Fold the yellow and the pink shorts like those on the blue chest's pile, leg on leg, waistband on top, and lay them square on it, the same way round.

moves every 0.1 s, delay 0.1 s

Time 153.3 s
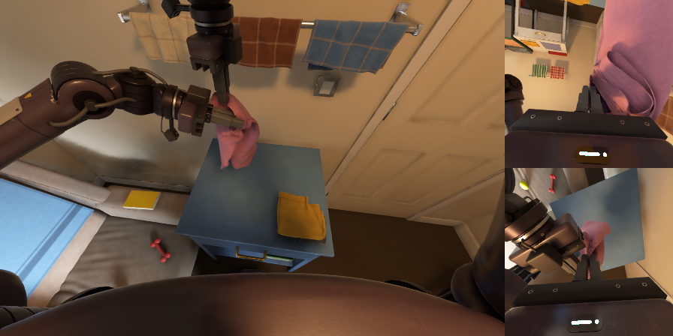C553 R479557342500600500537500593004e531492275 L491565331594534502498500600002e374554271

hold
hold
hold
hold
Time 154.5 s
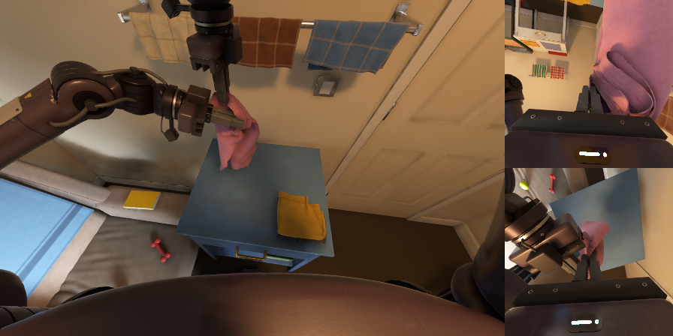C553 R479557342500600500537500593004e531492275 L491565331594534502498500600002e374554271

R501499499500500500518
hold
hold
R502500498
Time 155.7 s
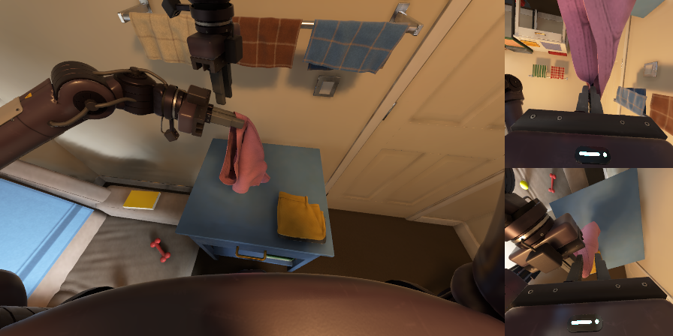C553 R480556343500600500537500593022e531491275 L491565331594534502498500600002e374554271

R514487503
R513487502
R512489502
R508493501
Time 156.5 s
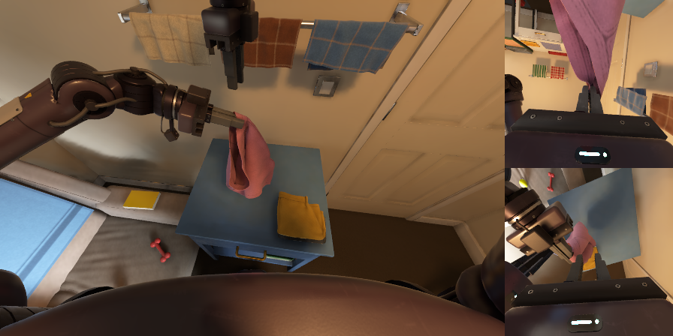C553 R487550345500600500537500593022e531490273 L491565331594534502498500600002e374554271

hold
hold
R508499498500503501538 L500499499498499500500
R514500498500506501500 L499499500496498501500
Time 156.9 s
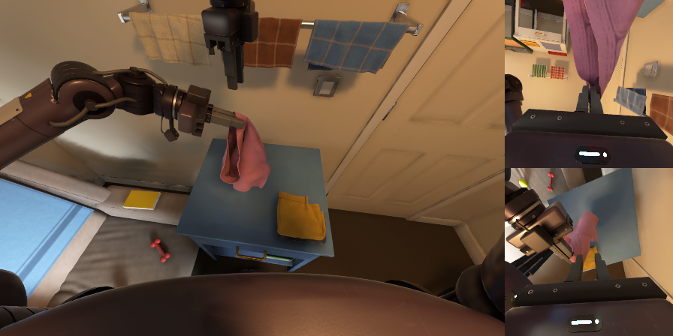C553 R488550345499600500539501592022e533490273 L490565331594534502498501600002e374554271

R518500497500508500500 L499499500496497501500
R519500497500509500500 L499498500495496501500
R519501497500510500500 L497498500494496502500
R520501497500510500500 L497498500494496502500
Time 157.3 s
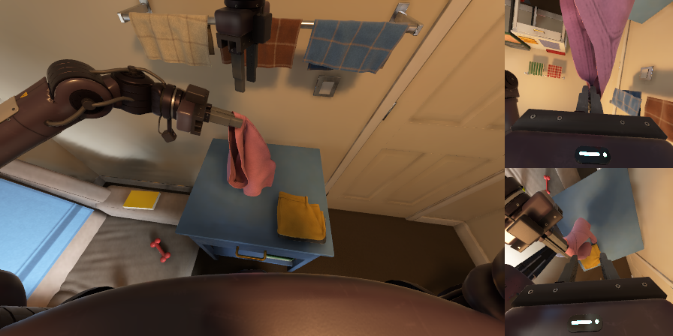C553 R494550345499600500549501587056e538488272 L489565332593536504493508599002e374553270

R522501497500511499500 L497499500494496502500
R523501497500512499500 L497499500493496502500
R523502497501512500500 L497499500493495501500
R523502496500513500500 L497499500492495502500
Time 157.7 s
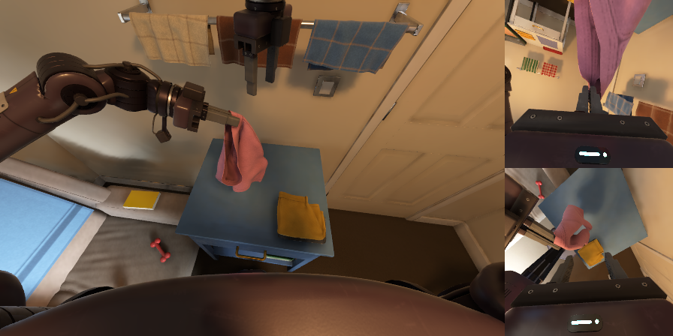C553 R503551344500600500564500577060e545486272 L487564333592539506486518597002e374553270

R523502496500513500500 L497499500492495502500
R522502497500514500500 L496498500492495502500
R521503496499514500500 L495499500492495502500
R521503496498514500500 L496498501492495502500
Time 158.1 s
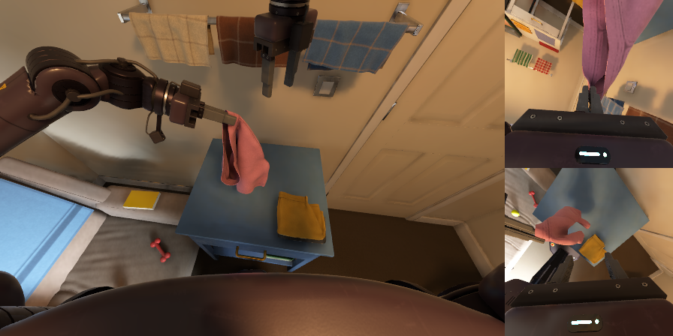C553 R512552343499600500578500562060e552486272 L485564333590543508478529593002e373552269

R521504495497515500500 L496498501491494502500
R520504495497515500500 L496498500491494502500
R520505495497515501500 L495499500491494503500
R521505495497516501500 L495499500490494503500
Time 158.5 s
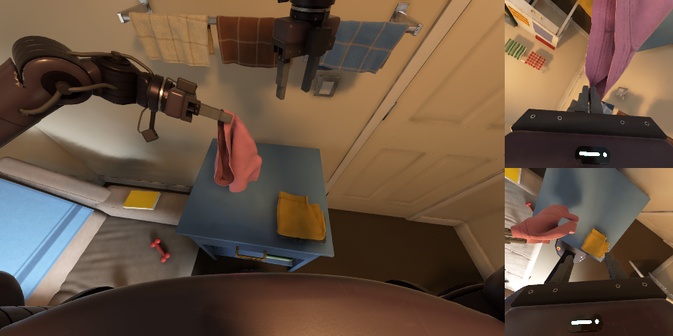C553 R521554342499600496590503543060e559487273 L482564334588546510469541586002e373551269

R521505495496516501500 L496498500490494502500
R520505495496515501500 L496498500491494502500e501494502
R520506495496516500500e511501503 L495499500491494503500
R520507494496516500500e510503502 L495499500490494503500
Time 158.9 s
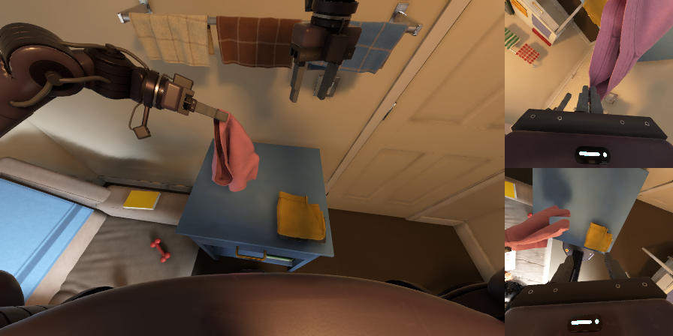C553 R529557340495599491598506520060e565488274 L480564335585551511459552575002e373550270

R519507494496516501500e512506503 L495499500490494502500
R518508495496516501500e513506504 L495498501491494502500
R518508495496516501500e512505502 L495498500490494503500
R518508495497515501500e511504500 L495498500490494503500
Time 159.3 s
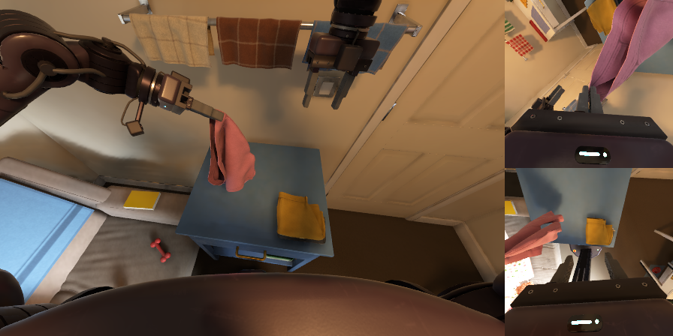C553 R537560339492599486600508494060e572490274 L477564335582556510451561563002e374548271

R517508495497515500500e512505501 L495498500491494502500
R515509495496516500500e513507504 L495499499491494502500
R514509495496516501500 L495499500491494502500
R514509495497515501500 L495499500491494503500
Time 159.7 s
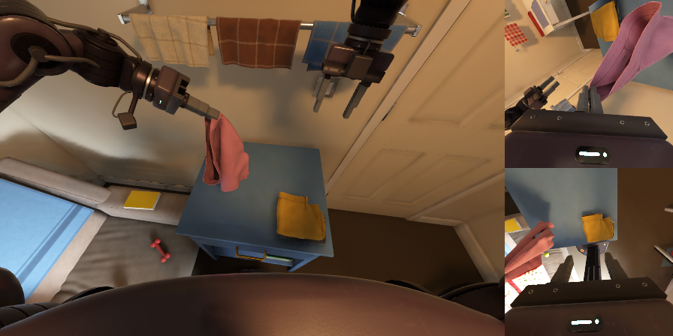C553 R544564337487598483595507470060e579493274 L474564336579560509444567548002e375547272

R513510495497514501500 L496498500491494503500
R513510495497514500500 L496498499491494502500
R512509495497514500500 L495499500491495502500
R510509495497514501500 L495499500492495502500
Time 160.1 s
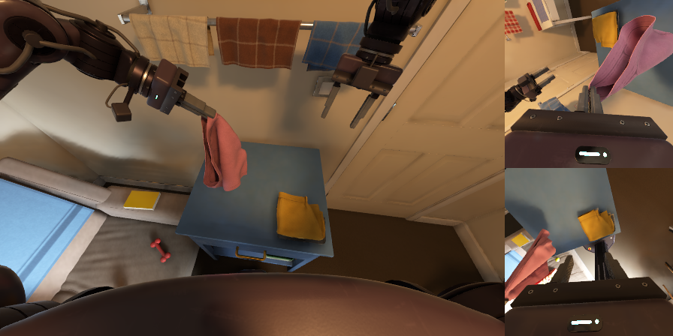C553 R549569336482597482586506449060e587497274 L472564336576564508437571533002e376546274

R509509495497513501500 L495498499492495502500
R508509496497512501500 L496498499492495502500
R507509496497512501500 L496499499493495502500
R507509496497512500500 L496499499493496502500
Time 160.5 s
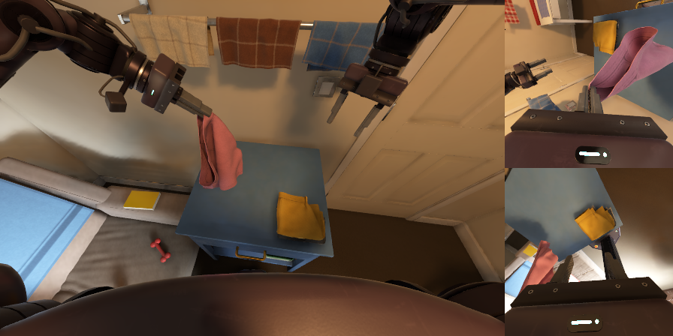C553 R553573334477596482574505433060e594502273 L470563337574567505433572519002e377544276

R506509496497511500500 L496498499493496502500e503493504
R505508496498510501500 L496498500494496502500e502491502
R504507496498510501500 L497499499494496501500e503492502
R504507496498509500500 L497499498494496501500
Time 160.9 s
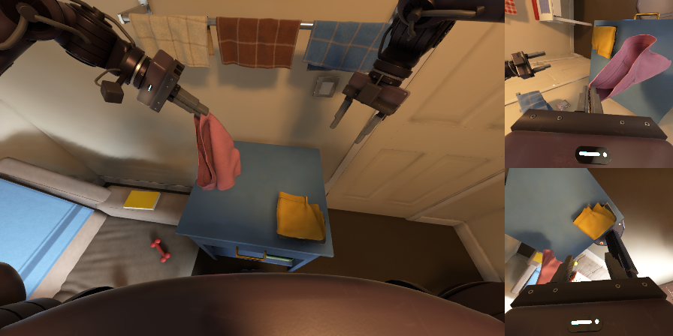C553 R556577333473595482560502420060e599506272 L468563337572570503430572506002e378541276

R503506497498508500500 L497499499495497501500
R502505497499507500500 L497499500496498501500e503492502
R501503498499504500500
hold
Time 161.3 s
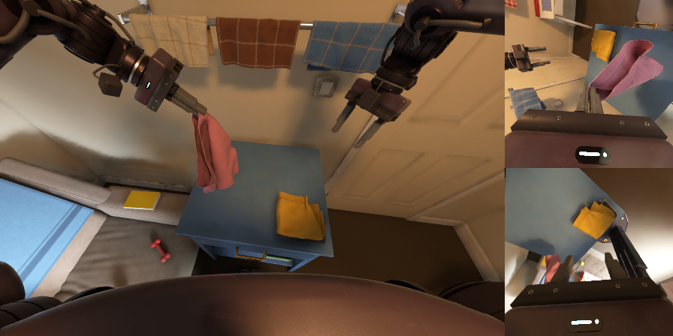C553 R557580332471594483552500415060e602508271 L467563337571571501429571500002e378539276

L500499498500499500500
hold
R500500498
hold
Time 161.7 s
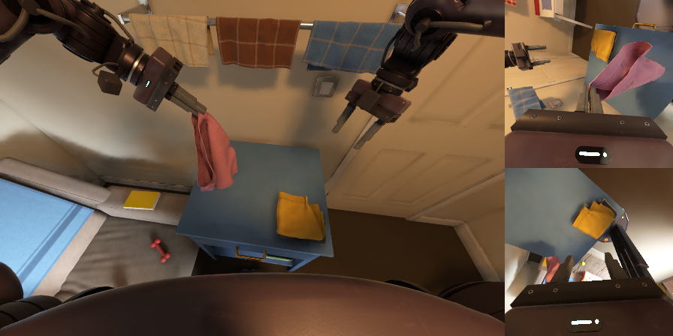C553 R557580332471594482552500414060e602508272 L467563337571571501429571499002e378539276

hold
R499499499 L499500498
hold
hold
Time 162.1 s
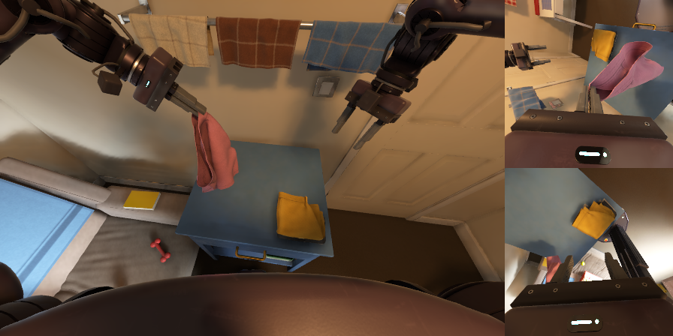C553 R557580332471594482552500415060e601508272 L466563337571571501429571499002e378539276

hold
hold
hold
hold
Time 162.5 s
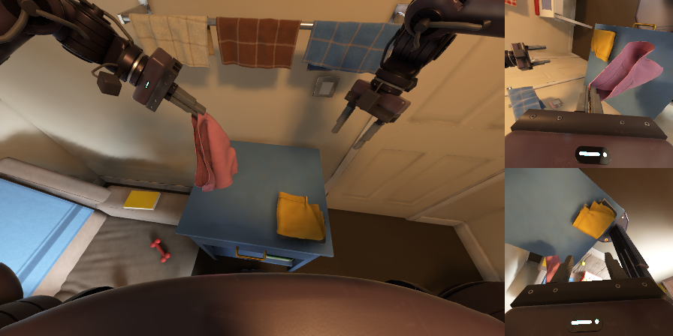C553 R557580332471594482552500415060e602508272 L466563337571571501429571499002e378539276

L500499499
hold
hold
hold
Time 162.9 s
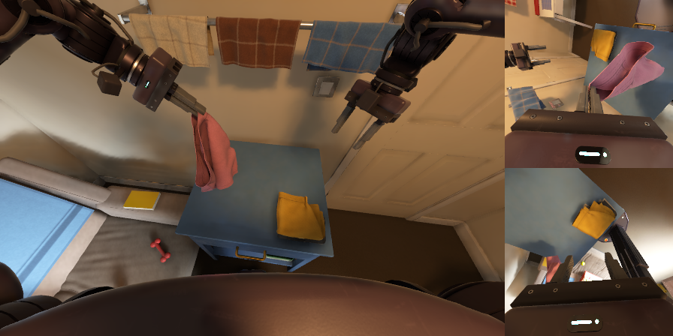C553 R557580332471594482552500415060e602508272 L466563337571571501429571499002e378539276

hold
hold
hold
hold
hold
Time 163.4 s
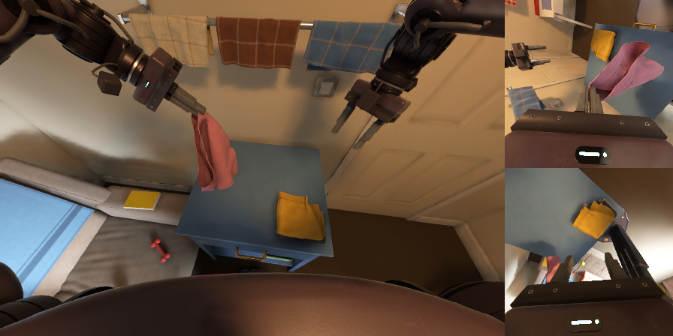C553 R557580332471594482552500415060e602508272 L466563337571571501429571499002e378539276

hold
hold
hold
hold
R497503499500501502500
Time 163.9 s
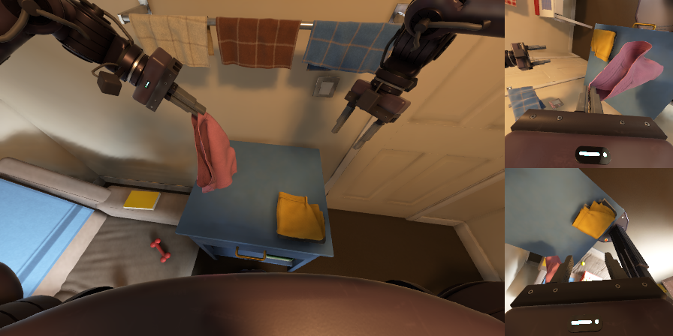C553 R557580332471594482552500415060e602508272 L466563337571571501429571499002e378539276

R493506499499503504500
R492508500499503505500
R491509501499503506500
R489510500498504506500
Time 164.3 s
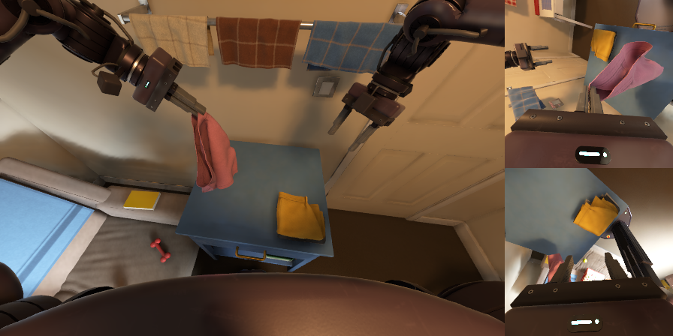C553 R554583333465592482549502413060e605513273 L466563338571571501429571499002e378539276

R488510500498505506500
R488511501498505507500
R487511501498505508500
R487512501498505508500
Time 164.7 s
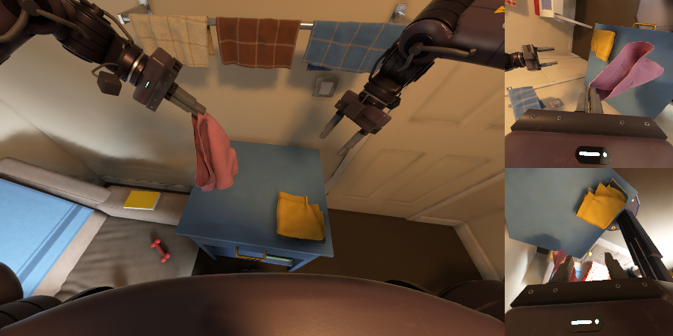C553 R548588334453587482541503409060e608519274 L466563337571571501429571499002e378539276

R487513501498505508500
R486513501498506509500
R485514501498506509500
R485514502498506509500
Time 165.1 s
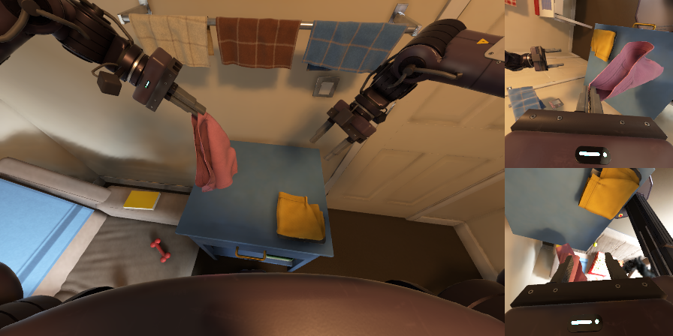C553 R542594335443580483534505406060e612528274 L466563337571571501429571499002e378539276

R485513502498506509500
R485513502498506509500
R485513502498506509500
R485513502498506509500
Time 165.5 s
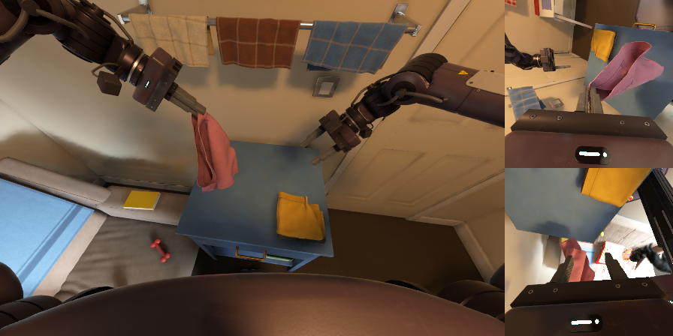C553 R535601337430570486524505403060e615536274 L466563337571571501429571499002e378539276

R485514502498506509500
R486513502498506509500
R487512501498505509500
R487512502498505508500
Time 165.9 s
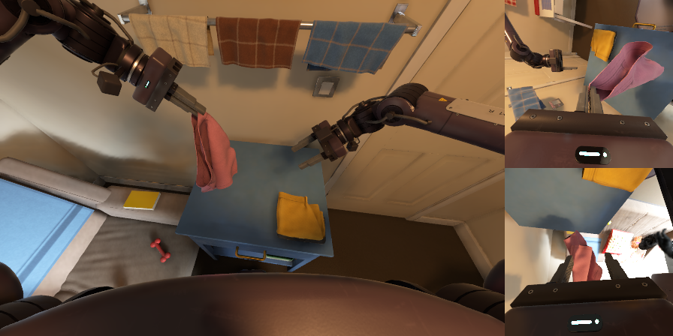C553 R529606338421561490516504401060e616543274 L466563337571571501429571499002e378539276

R488512502498505507500
R488510502498505507500
R489510501498505507500
R490509501499505507500
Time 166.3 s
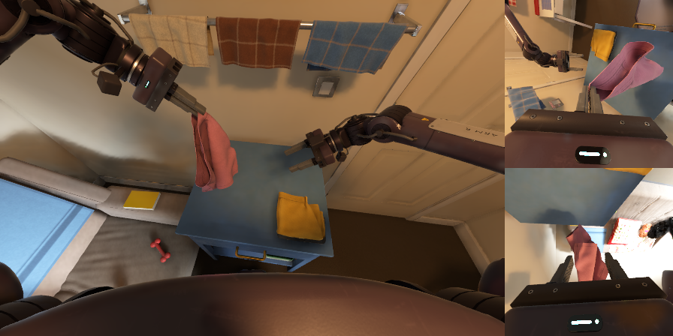C553 R524611339414551494508502400060e617549275 L466563337571571501429571499002e378539276

R491508501499504506500
R492507501499503505500
R494506501499503504500
R497503500499502503500
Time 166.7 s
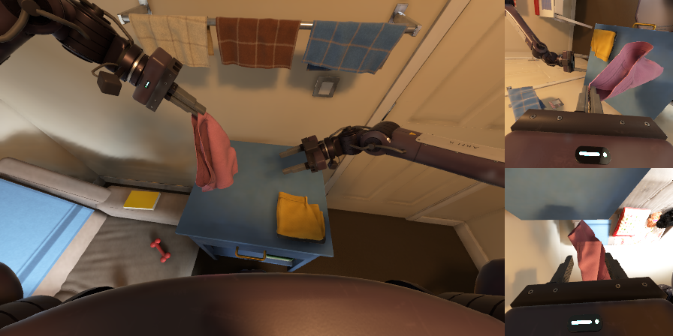C553 R520615340410544498503501400060e616553275 L466563337571571501429571499002e378539276

R499500499
hold
hold
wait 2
R499499499
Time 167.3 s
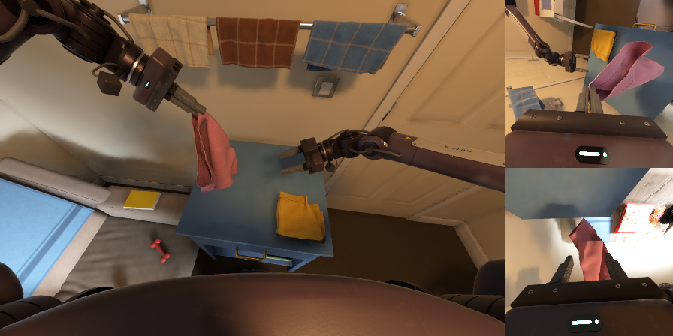C553 R519616340409542499502500400060e616553275 L466563337571571501429571499002e378539276

hold
R499499499
hold
hold
R496501500500499501490
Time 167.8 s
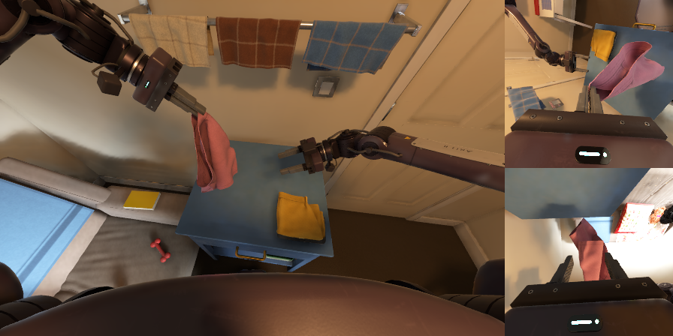C553 R519616341409542498502500400060e616553275 L466563337571571501429571499002e378539276

R492503501500498503500
R488504502500497505500
R487504502500497505500
R485505502499496506500
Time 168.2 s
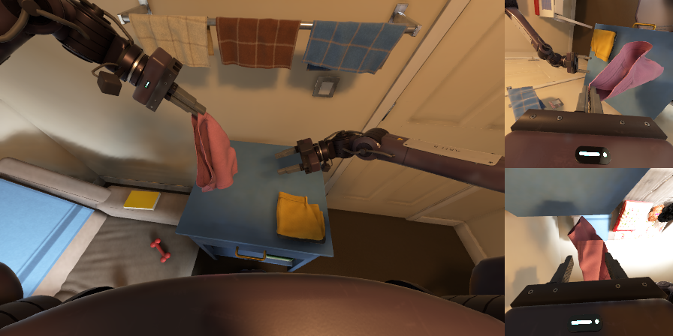C553 R515617342407537495505500400052e613556280 L466563338571571501429571499002e378539276

R485505503499496506500
R484506503499496507500
R483506503499496507500
R483507503500496507500
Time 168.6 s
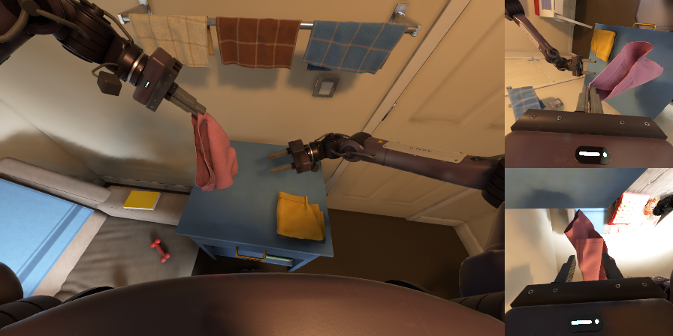C553 R508620343405528488512499401050e607562286 L466563337571571501429571499002e378539276

R484505504500496507500
R485506503499496507500
R485506503499496506500
R486506502499496506500
